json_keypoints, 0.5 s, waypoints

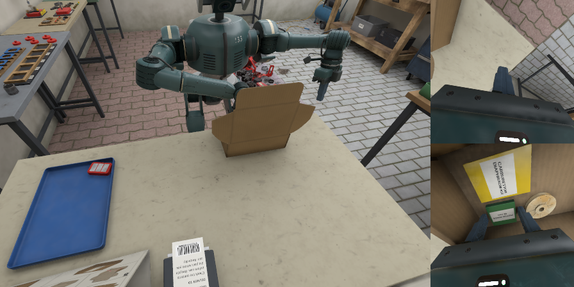R 460 -12 21, 21 -1 -98, 1 100 0, 65. L 388 338 139, 17 0 -98, -41 91 -7, 0. Base. Camera 983 -228 618, -66 15 -73, 21 98 1
{"right": {"points": [434.7, -11.1, 138.4, 459.6, -54.3, 21.3, 460.5, 30.8, 21.0]}, "left": {"points": [366.7, 337.7, 257.4, 383.4, 347.0, 138.5, 391.6, 328.8, 139.9]}, "base": [0.0, 0.0, 0.000]}

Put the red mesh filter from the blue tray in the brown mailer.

{"right": {"points": [427.8, -65.8, 235.0, 452.8, -117.8, 117.9, 453.9, -14.8, 117.7]}, "left": {"points": [366.5, 337.7, 257.6, 383.1, 347.2, 138.7, 391.6, 328.7, 140.1]}, "base": [0.0, 0.5, 0.000]}
